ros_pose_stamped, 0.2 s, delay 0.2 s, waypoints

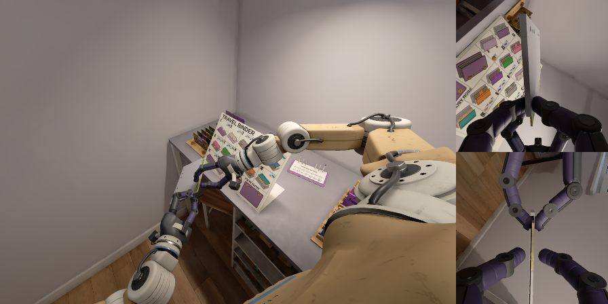R 415 -228 244, 53 65 -55, 38 40 83, 14, tips 0 -15 146, 0 15 146. L 406 -182 229, 66 -75 -8, 45 32 83, 0, tips 0 6 144, 0 -7 146. Base. Head -40 39. Camera 80 -59 666, 59 -50 -63, -65 -76 0
right_pose: {position: {x: 0.4152, y: -0.2277, z: 0.2444}, orientation: {x: 0.314, y: 0.822, z: 0.451, w: 0.148}}
right_gripper: {position: 0.0138}
right_thumb: {thumb_x: 0.0000, thumb_y: -0.0155, thumb_z: 0.1456}
right_index: {index_x: 0.0000, index_y: 0.0149, index_z: 0.1462}
left_pose: {position: {x: 0.4058, y: -0.1817, z: 0.2288}, orientation: {x: 0.582, y: 0.446, z: 0.048, w: 0.678}}
left_gripper: {position: 0.0000}
left_thumb: {thumb_x: 0.0000, thumb_y: 0.0058, thumb_z: 0.1445}
left_index: {index_x: 0.0000, index_y: -0.0069, index_z: 0.1460}
base: {forward: 0.0000, left: 0.0000, turn_left: 0.000}
head: {pan: -0.701, tilt: 0.681}

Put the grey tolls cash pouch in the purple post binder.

right_pose: {position: {x: 0.4271, y: -0.2130, z: 0.2323}, orientation: {x: 0.312, y: 0.824, z: 0.449, w: 0.149}}
right_gripper: {position: 0.0019}
right_thumb: {thumb_x: 0.0000, thumb_y: -0.0090, thumb_z: 0.1456}
right_index: {index_x: 0.0000, index_y: 0.0087, index_z: 0.1462}
left_pose: {position: {x: 0.4053, y: -0.1814, z: 0.2286}, orientation: {x: 0.582, y: 0.444, z: 0.046, w: 0.680}}
left_gripper: {position: 0.0006}
left_thumb: {thumb_x: 0.0000, thumb_y: -0.0214, thumb_z: 0.1273}
left_index: {index_x: 0.0000, index_y: 0.0370, index_z: 0.1100}
base: {forward: -0.0008, left: 0.0001, turn_left: 0.000}
head: {pan: -0.699, tilt: 0.681}
